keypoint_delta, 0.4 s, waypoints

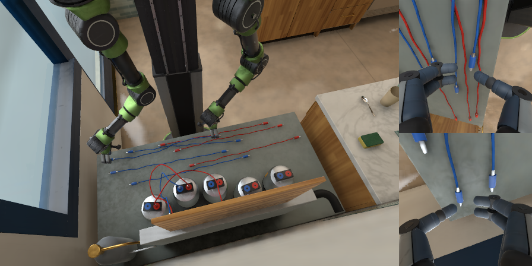R -565 1196 463, -14 96 -22, 9 -21 -97, 27, tips 0 -23 130, 12 21 130, -12 21 131. L 60 1192 610, 19 96 -19, -4 20 98, 27, tips 0 23 129, 12 -21 130, -12 -21 130. Base. Camera 1250, -3 89 46, 100 3 0

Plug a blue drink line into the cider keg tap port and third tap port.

R499503500495500509497500500t500500500i500500500m500500500 L499505501498501509500501500t500500500i500500500m500499500 B500500500
